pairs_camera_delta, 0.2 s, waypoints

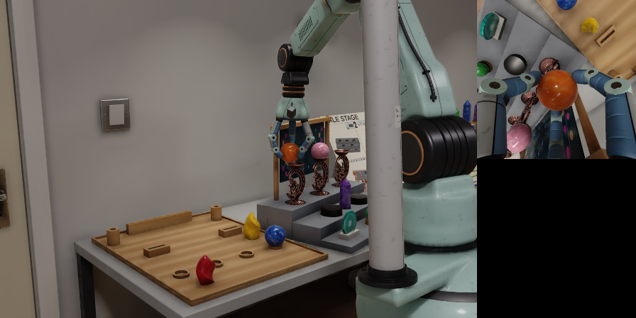R 140 -17 1412, -3 99 16, -79 -12 60, 46, tips 0 -30 146, 28 16 146, -28 16 146. Base. Camera 469, -2 -98 -18

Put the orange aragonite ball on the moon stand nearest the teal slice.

position x=+14 y=-3 z=+20 rotation rx=+0.1 ry=+0.1 rz=-0.2 grip=-15 thumb thumb_x=+0 thumb_y=+21 thumb_z=-8 index index_x=-28 index_y=-15 index_z=-14 middle middle_x=+28 middle_y=-16 middle_z=-14 | base forward=+0 left=+0 turn_left=+0.0
